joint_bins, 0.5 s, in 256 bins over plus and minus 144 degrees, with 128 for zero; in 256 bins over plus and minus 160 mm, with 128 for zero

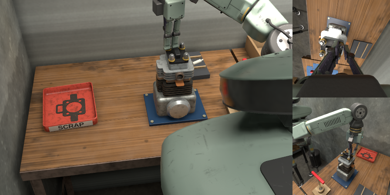R joints 46 121 -78 75 -61 108 122, 748 -11 247, 0 0 -100, 100 9 0, 14. Torso joints 606. Base. Camera -133 288 846, 73 -19 -66, -26 -97 -2

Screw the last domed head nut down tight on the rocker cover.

127 125 132 128 124 131 92 60 128 128 128 128
